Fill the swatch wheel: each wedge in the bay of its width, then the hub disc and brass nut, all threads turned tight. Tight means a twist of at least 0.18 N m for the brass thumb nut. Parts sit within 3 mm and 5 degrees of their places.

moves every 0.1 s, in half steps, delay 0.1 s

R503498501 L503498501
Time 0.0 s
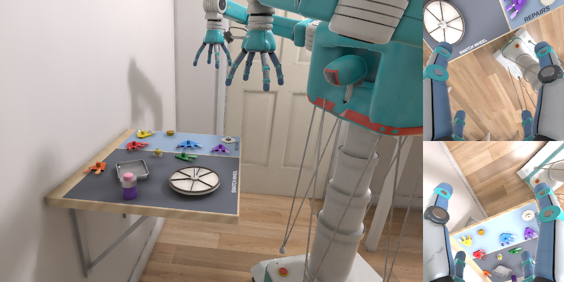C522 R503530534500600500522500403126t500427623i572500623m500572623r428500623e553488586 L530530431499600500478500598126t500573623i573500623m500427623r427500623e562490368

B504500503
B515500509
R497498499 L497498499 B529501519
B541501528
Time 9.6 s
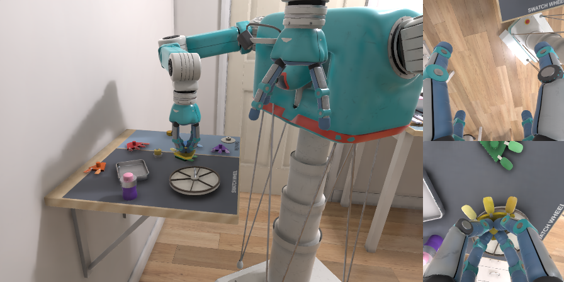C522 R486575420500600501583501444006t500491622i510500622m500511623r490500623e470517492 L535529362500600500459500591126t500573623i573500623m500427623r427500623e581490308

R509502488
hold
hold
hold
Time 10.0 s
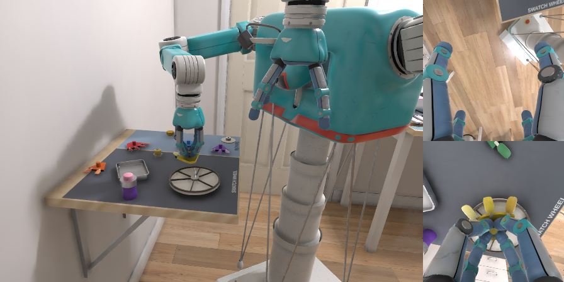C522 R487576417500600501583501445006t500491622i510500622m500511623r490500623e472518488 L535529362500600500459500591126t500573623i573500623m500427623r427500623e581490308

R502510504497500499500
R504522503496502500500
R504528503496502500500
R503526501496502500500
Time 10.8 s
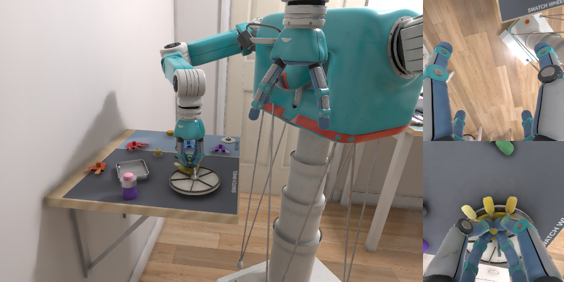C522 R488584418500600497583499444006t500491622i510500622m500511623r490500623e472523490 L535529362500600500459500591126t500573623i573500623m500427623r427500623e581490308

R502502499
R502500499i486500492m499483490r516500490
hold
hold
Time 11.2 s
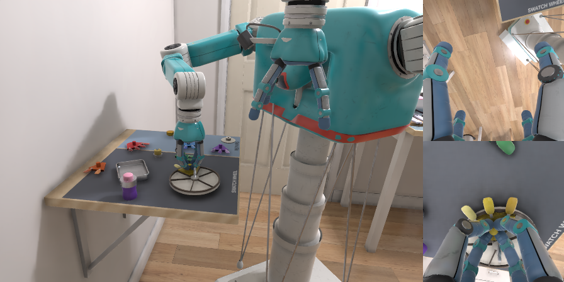C522 R488586418500600497583499444006t500491622i509500622m500511623r489500623e473524490 L535529362500600500459500591126t500573623i573500623m500427623r427500623e581490308

hold
Rt500507496i490500494m499487493r513500493
Rt500502499i496500498m500495498r504500498
Rt500499500i501500500m500501500r499500500
Rt500498500i502500500m500502500r498500500
Rt500497500i503500500m500503500r497500500
R501492502t500496500i504500500m500504500r496500500
R502476504t500495500i505500500m500505499r495500500
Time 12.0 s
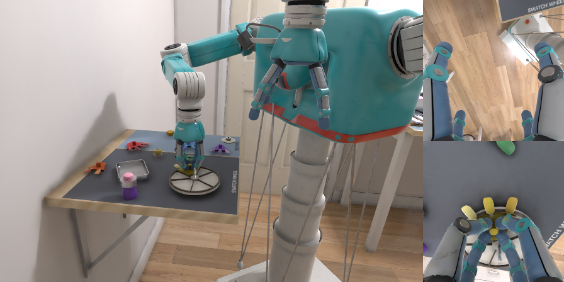C522 R488586418500600497583499444012t500488622i512500622m500514623r487500623e473524490 L535529362500600500459500591126t500573623i573500623m500427623r427500623e581490308

R500458509t500496500
R498456533i503500501m500502500
R495464562t500498500
R493478586502500499500
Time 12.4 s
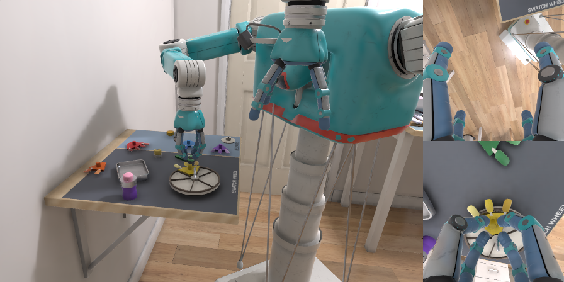C522 R487578422500600497583499444021t500483623i517500623m500518623r483500623e471520493 L535529362500600500459500591126t500573623i573500623m500427623r427500623e581490308

R491490601t500499501
R490498606503500501500
R490498606
R490498606
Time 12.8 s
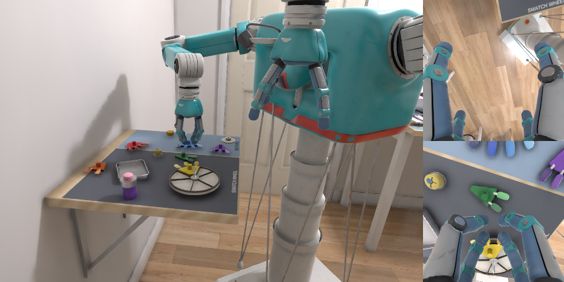C522 R485576444499600498582499443022t500482623i517500623m500518623r482500623e469518513 L535529362500600500459500591126t500573623i573500623m500427623r427500623e581490308

R492498605502500499500e517474602
R494498597504500500500
R494500585
R494506565
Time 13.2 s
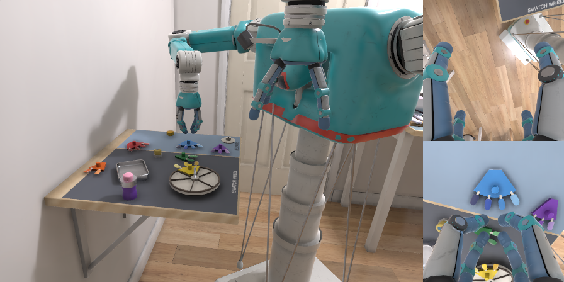C522 R484577466500600499582500443022t500482623i517500623m500518623r482500623e473513536 L535529362500600500459500591126t500573623i573500623m500427623r427500623e581490308

R496510543
R500506521
hold
R500498500
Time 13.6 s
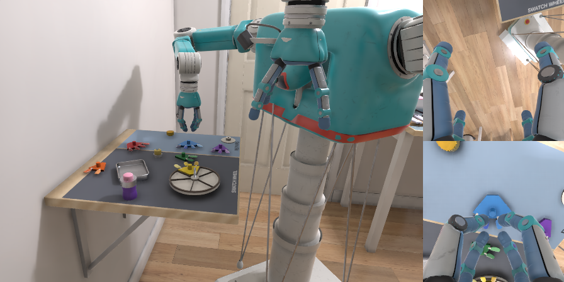C522 R483578474500600500583500443022t500482623i517500623m500518623r482500623e477511545 L535529362500600500459500591126t500573623i573500623m500427623r427500623e581490308

hold
R500500500
R500514500
R500530500
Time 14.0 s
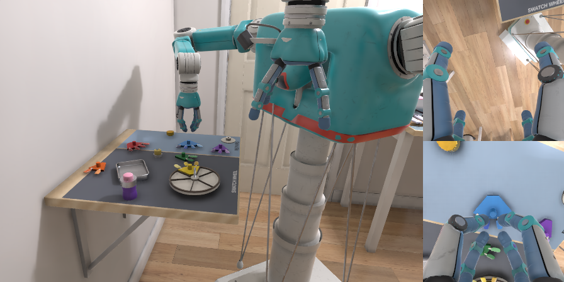C522 R483579474500600500582500443022t500482623i517500623m500518623r482500623e477511545 L535529362500600500459500591126t500573623i573500623m500427623r427500623e581490308

R500538500
R500540500
R500534500
R502524499
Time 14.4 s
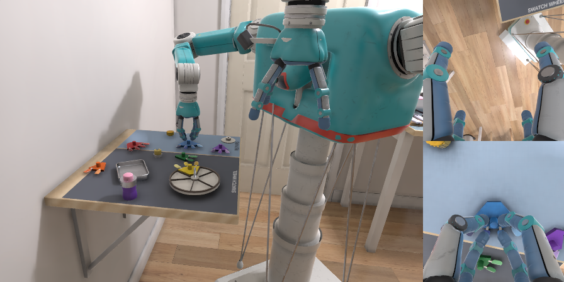C522 R482588474500600500582500443022t500482623i517500623m500518623r482500623e477516545 L535529362500600500459500591126t500573623i573500623m500427623r427500623e581490308

R500510500
R501502502
hold
hold
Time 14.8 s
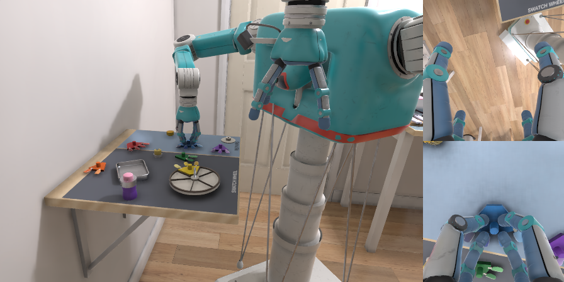C522 R482590474500600500582500443022t500482623i517500623m500518623r482500623e477518544 L535529362500600500459500591126t500573623i573500623m500427623r427500623e581490308

Rt500505500i495500500m500496500r504500500
Rt500506500m500495500
Rt500506500i494500500m500495500r505500500
Rt500506500i494500500m500494500r505500500
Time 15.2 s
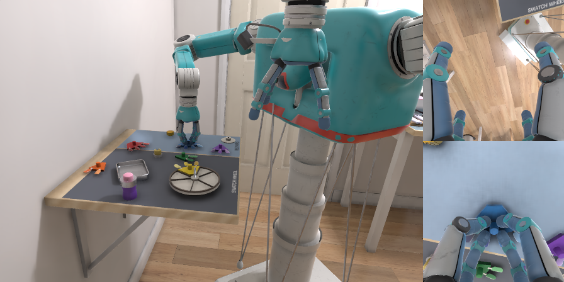C522 R482590474500600500582500443014t500487624i514500624m500515623r485500623e477518544 L535529362500600500459500591126t500573623i573500623m500427623r427500623e581490308

Rt500506500i494500500m500494500r505500500
Rt500506500i494500500m500494500r505500500
Rt500503498i495500497m500495497r504500498
Rt500507495i489500493m500489493r510500494
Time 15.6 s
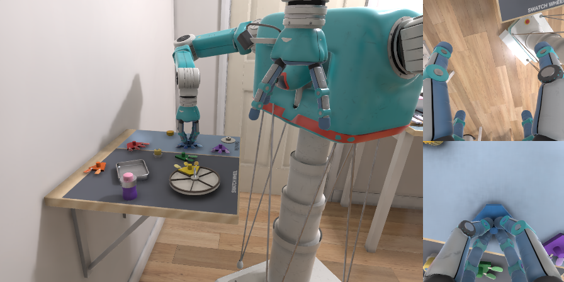C522 R482590474499600500582500443008t500490625i510500625m500512625r488500624e477518544 L535529362500600500459500591126t500573623i573500623m500427623r427500623e581490308

Rt500512492i483500489m500483489r515500490
Rt500513492i483500489m500482489r516500490
R502494499t500512493m500483490
R502480499
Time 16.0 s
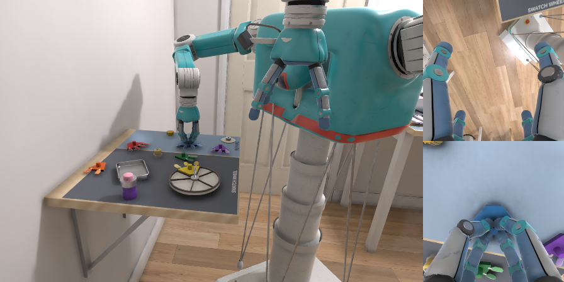C522 R482590474500600500582500443006t500491623i509500623m500511623r489500623e477518544 L535529362500600500459500591126t500573623i573500623m500427623r427500623e581490308

R500464500500498500500e496474500
R502448499500492500500
R504440491500482500500
R512442464500466500500
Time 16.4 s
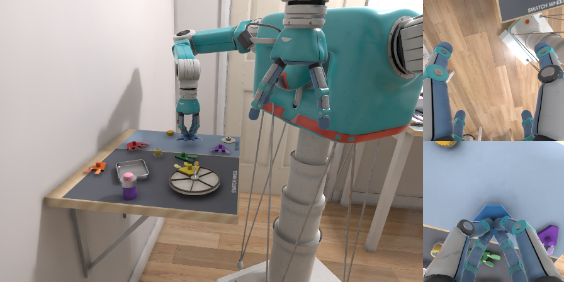C522 R483582473500600500585500447006t500491623i509500623m500511623r489500623e477514544 L535529362500600500459500591126t500573623i573500623m500427623r427500623e581490308

R521452438500454500500
R527472417500448500500
R531490403500446500500
R534498399500444500500
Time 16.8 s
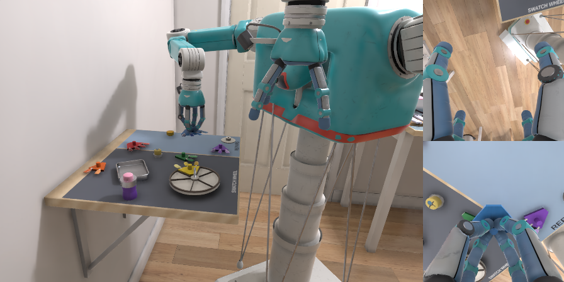C522 R487574459500600500598500480006t500491623i509500623m500511623r489500623e471512532 L535529362500600500459500591126t500573623i573500623m500427623r427500623e581490308

R535498398500442500500e487504381
R535496398500442500500e496502386
R533496398498444501500e507506389
R534498399497444499500e515504394
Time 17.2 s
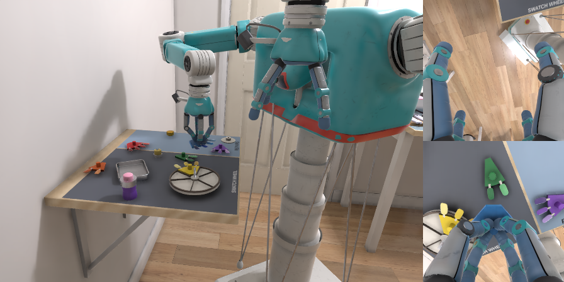C522 R494574436500600501597500523006t500491623i509500623m500511623r489500623e468514506 L535529362500600500459500591126t500573623i573500623m500427623r427500623e581490308

R534498399499444498500
R531498407500448500500
R528498418498454501500
R521504438498466501500
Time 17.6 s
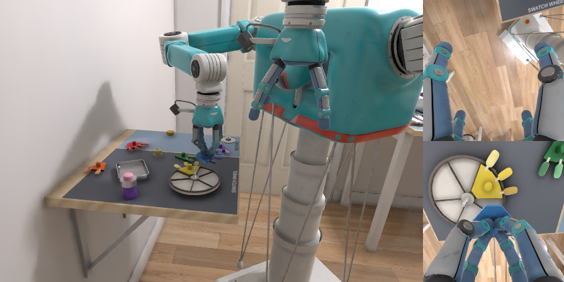C522 R500574415500600501580499559006t500491623i509500623m500511623r489500623e472514484 L535529362500600500459500591126t500573623i573500623m500427623r427500623e581490308

R515508457498478501500
R509504479498490501500
hold
hold
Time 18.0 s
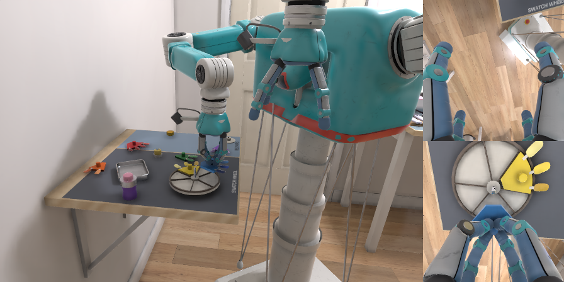C522 R503576407500600501571500570006t500491623i509500623m500511623r489500623e476515474 L535529362500600500459500591126t500573623i573500623m500427623r427500623e581490308

R501498502
hold
hold
R501510502499498498500
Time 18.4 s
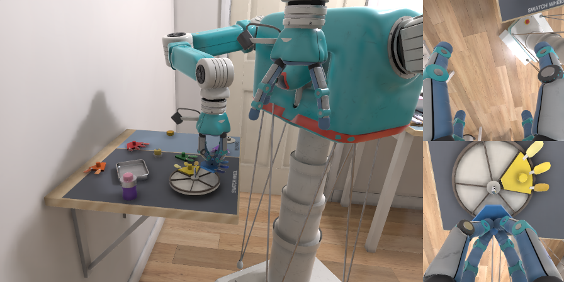C522 R503576407499600500571500570006t500491623i509500623m500511623r489500623e476515474 L535529362500600500459500591126t500573623i573500623m500427623r427500623e581490308

R501522502501498497500
R500526500
R502526499501500497500
R503522501
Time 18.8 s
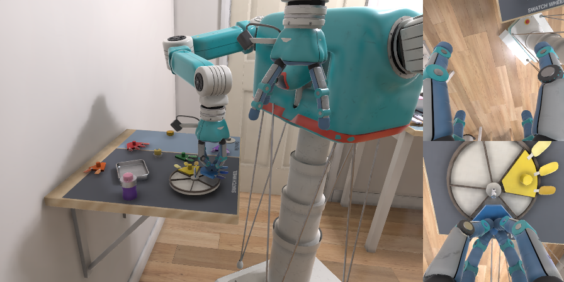C522 R503581407501600501571499571006t500491623i509500623m500511623r489500623e477517474 L535529362500600500459500591126t500573623i573500623m500427623r427500623e581490308

R501518502500500500500
R501512502
R502508499
R502504499
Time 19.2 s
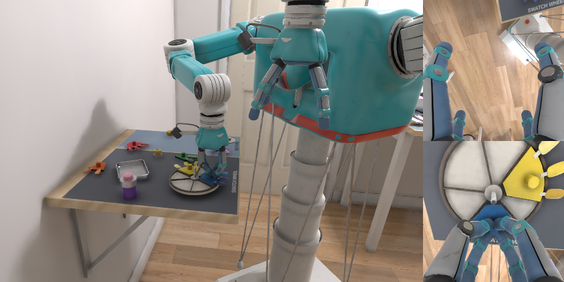C522 R503585407502600501571498571006t500491623i509500623m500511623r489500623e477520474 L535529362500600500459500591126t500573623i573500623m500427623r427500623e581490308

R501500502
hold
hold
Rt500509495i488500493m500486492r511500494
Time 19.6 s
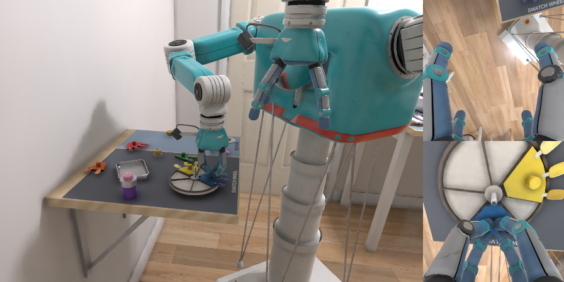C522 R503585407501600501571498571006t500491623i509500623m500511623r489500623e478520474 L535529362500600500459500591126t500573623i573500623m500427623r427500623e581490308

Rt500503498i496500498m500495498r504500498
Rt500499500i501500500m500501500r499500500
Rt500498500i502500500m500502500r498500500
Rt500497500i503500500m500503500r497500500
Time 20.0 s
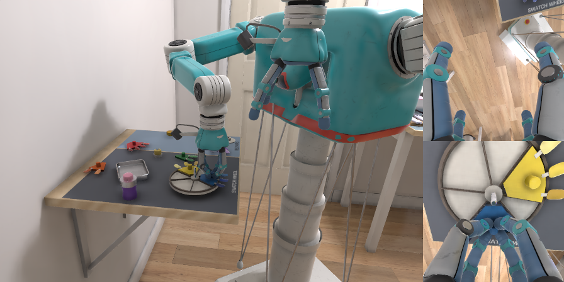C522 R503585407502600501571498571009t500490624i511500624m500512624r488500623e478520474 L535529362500600500459500591126t500573623i573500623m500427623r427500623e581490308

R500492500t500496500i504500500m500504500r496500500
R499476503t500493500i506500500m500506500r494500500
R496458509t500495500m500504500r496500500
R483456532r498500500
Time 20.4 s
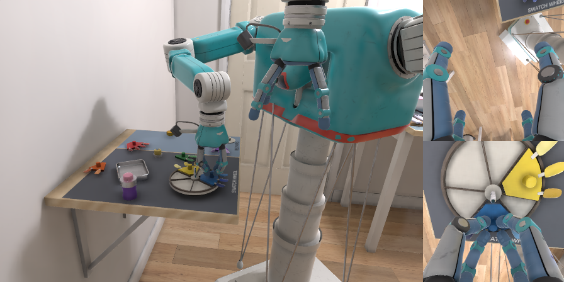C522 R503582407502600501571498571019t500484624i515500623m500517624r483500623e477519474 L535529362500600500459500591126t500573623i573500623m500427623r427500623e581490308

R470466558
R458482578
R452492591499498503500
R449496594
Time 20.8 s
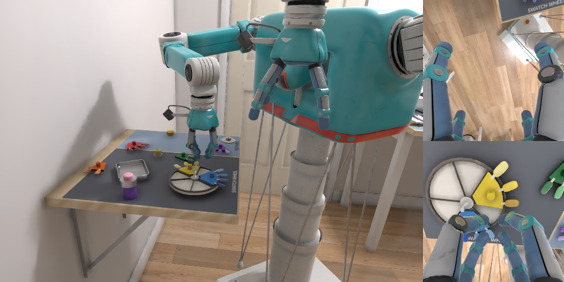C522 R495577421501600500571499571022t500482623i517500623m500518624r482500623e472515486 L535529362500600500459500591126t500573623i573500623m500427623r427500623e581490308

R448498592
R453500585
R459500575501500502500
R468504559
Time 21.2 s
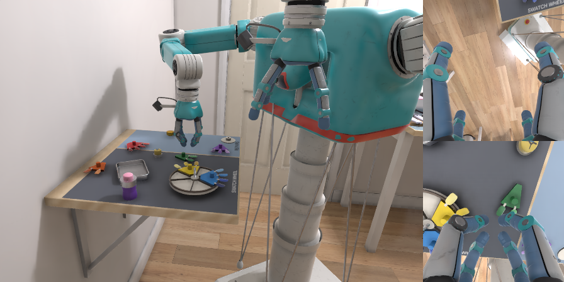C522 R484577440500600500570500571022t500482623i517500623m500518624r482500623e468513508 L535529362500600500459500591126t500573623i573500623m500427623r427500623e581490308

R479510541
R490508519
hold
hold
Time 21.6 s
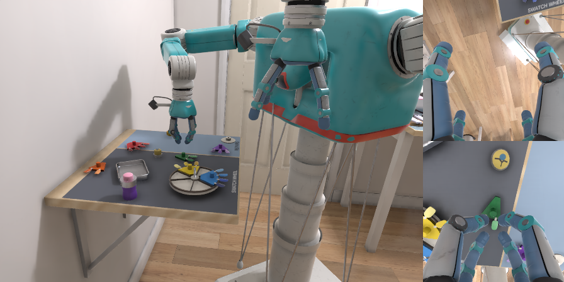C522 R480579447500600500570500571022t500482623i518500623m500518624r482500623e468512518 L535529362500600500459500591126t500573623i573500623m500427623r427500623e581490308

hold
R501512502
R501528502
R501538502
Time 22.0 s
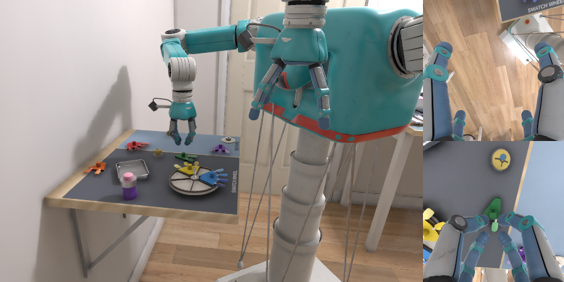C522 R480581447500600500570500571022t500482623i517500623m500518624r482500623e468513518 L535529362500600500459500591126t500573623i573500623m500427623r427500623e581490308

R502540499
R502534499
R501522502
R501510502
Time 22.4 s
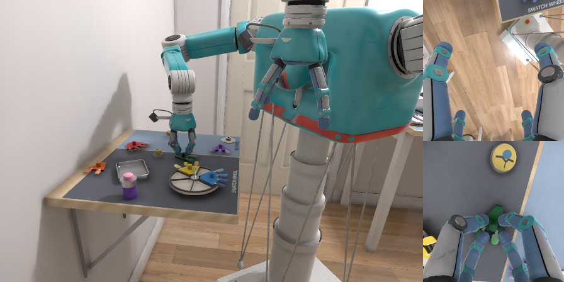C522 R480589447500600501570500571022t500482623i517500623m500518624r482500623e469518517 L535529362500600500459500591126t500573623i573500623m500427623r427500623e581490308

hold
hold
hold
Rt500506500i494500500m500494500r504500501
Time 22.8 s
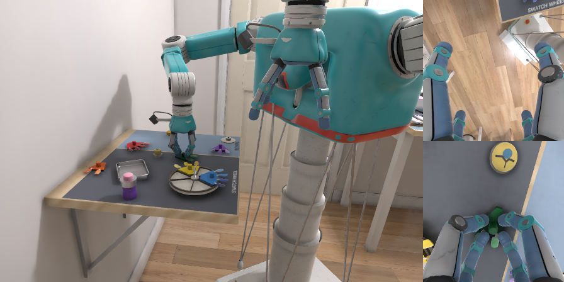C522 R480590447500600500570500571022t500482623i517500623m500518624r482500623e469519517 L535529362500600500459500591126t500573623i573500623m500427623r427500623e581490308

hold
Rt500506500m500494500r505500500
Rt500506499i494500499m500493499r507500499
Rt500506499i494500499m500494499r506500499
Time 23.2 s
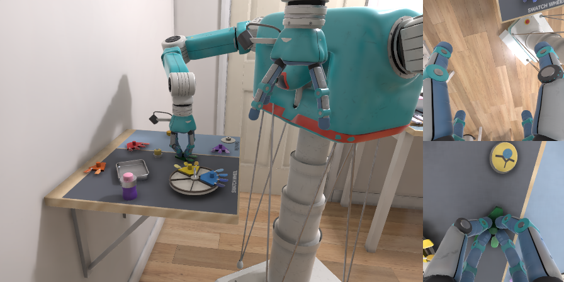C522 R480590447500600500570500571011t500488624i512500624m500513624r486500624e469519517 L535529362500600500459500591126t500573623i573500623m500427623r427500623e581490308

Rt500501500i494500500m500498500r504500500
Rt500503498i497500498m500495497r504500498
Rt500507496i491500494m500488493r511500494
Rt500511493i486500490m500483490r516500490
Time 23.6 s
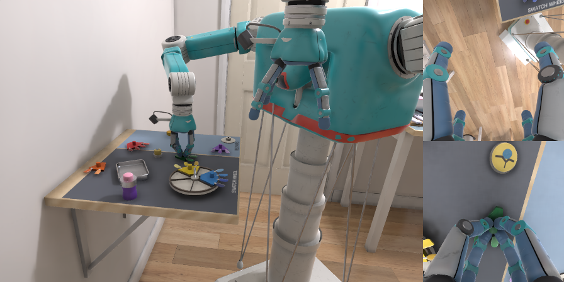C522 R480590447500600500570500571008t500490624i510500624m500512624r488500624e469519517 L535529362500600500459500591126t500573623i573500623m500427623r427500623e581490308

Rt500509495i489500493m500487493r513500493
R503488501i489500494
R503470501
R502454499498492501500
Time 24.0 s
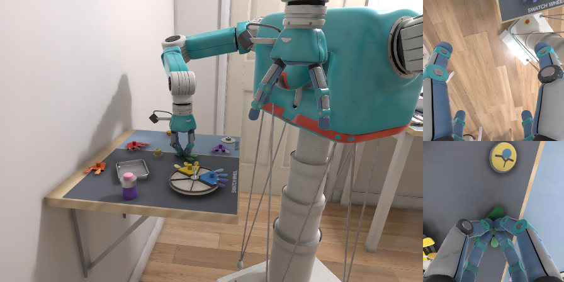C522 R480588447500600500570500571007t500491623i509500623m500511623r489500623e469518517 L535529362500600500459500591126t500573623i573500623m500427623r427500623e581490308

R504448498500480500500
R508448486500462500500
R518450470500444500500e493466467
R529462452500432500500e494476448
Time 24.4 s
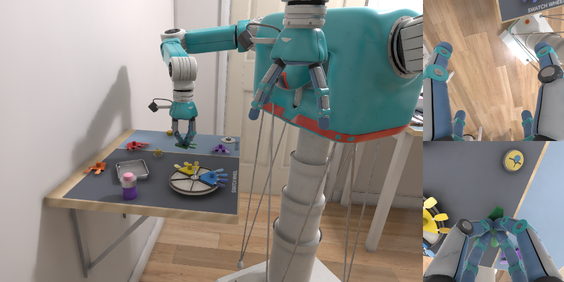C522 R481578445499600500553500584007t500491623i509500623m500511623r489500623e468512516 L535529362500600500459500591126t500573623i573500623m500427623r427500623e581490308

R536478441500426500500i488500494m500486493r513500493e499490432
R541492434500424500500t500509495m500486492r513500492e503498423
R542496431500422500500i488500493m500485492r514500492
R540498432498424501500i487500493
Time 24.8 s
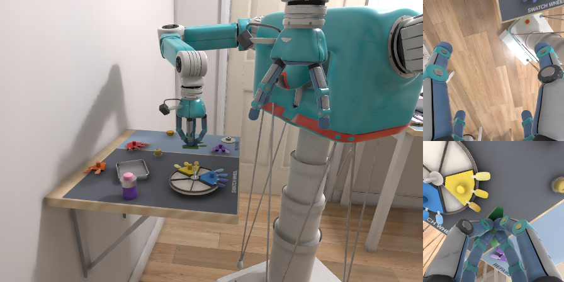C522 R489574432499600500500500600007t500491623i509500623m500511623r489500623e468509502 L535529362500600500459500591126t500573623i573500623m500427623r427500623e581490308

R538498436498428501500t500510495
R532500446500440500500r515500492
R526506460500456500500
R516506475497472499500i487500492
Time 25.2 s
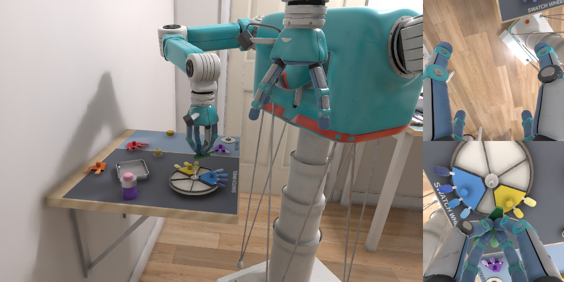C522 R496575419499600501453499588006t500491623i509500623m500511623r489500623e471509487 L535529362500600500459500591126t500573623i573500623m500427623r427500623e581490308

R508502489
R502498499500498500500
R501498502
hold
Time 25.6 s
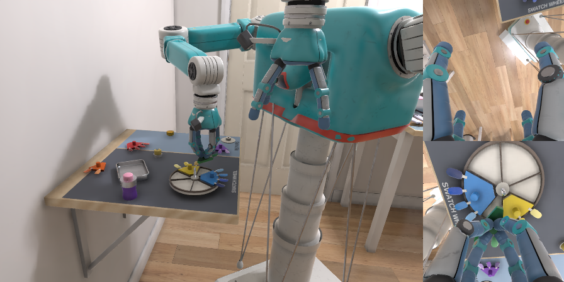C522 R498576416499600500445500584006t500491623i509500623m500511623r489500623e472510483 L535529362500600500459500591126t500573623i573500623m500427623r427500623e581490308

hold
R501510502
R500522500503500501500
R502526499504500500500
R502524499
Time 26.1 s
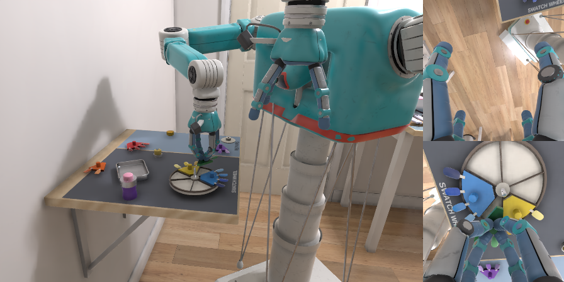C522 R497578416499600501445499584006t500491623i509500623m500511623r489500623e472512483 L535529362500600500459500591126t500573623i573500623m500427623r427500623e581490308

R501522502502498499500
R501518502
R502512499
R502508499
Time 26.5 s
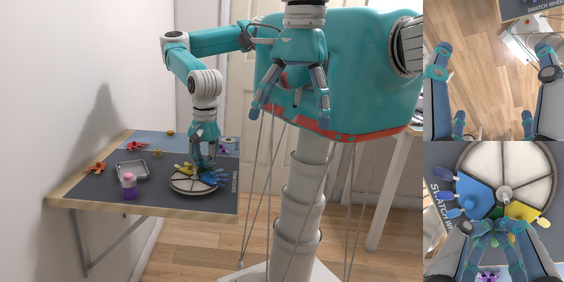C522 R497584416500600503445498583006t500491623i509500623m500511623r489500623e473515482 L535529362500600500459500591126t500573623i573500623m500427623r427500623e581490308

hold
hold
R501498502
hold
hold
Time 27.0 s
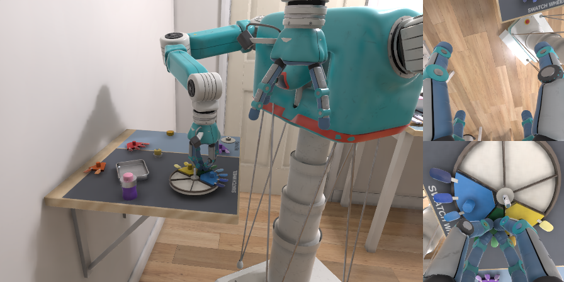C522 R497585416500600502445498583006t500491623i509500623m500511623r489500623e473515482 L535529362500600500459500591126t500573623i573500623m500427623r427500623e581490308

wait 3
R501500502
hold
Rt500511494m499484491r516500491
Rt500512493i486500492m499483490r517500489
Rt500506497i493500497m500491496r509500496
Rt500499500i499500500m500500501r500500501
Rt500498500i501500500m500502500r498500500
Rt500497500i503500500m500503500r497500500
Rt500497500i504500499m500504499r496500499
R503496501t500494500i507500500m500506500r494500500
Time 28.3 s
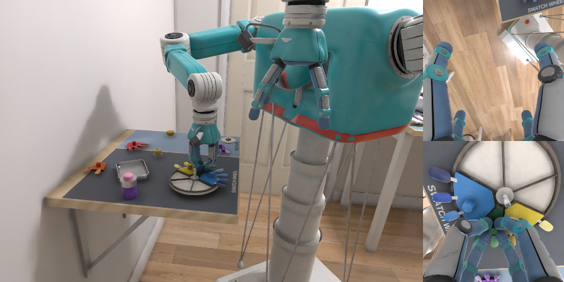C522 R497585416500600503445498583011t500488623i511500623m500513624r487500624e473515482 L535529362500600500459500591126t500573623i573500623m500427623r427500623e581490308

R500482500r496500500
R496462500m500503500
R475456505
R443462508499500503500
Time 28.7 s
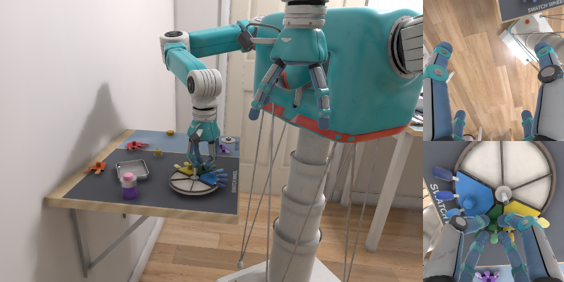C522 R497582416500600503444498583021t500483623i517500623m500518624r482500623e473513482 L535529362500600500459500591126t500573623i573500623m500427623r427500623e581490308

R413476511500500504500
R396488514500500504500
R389496513498498505500
R385498515
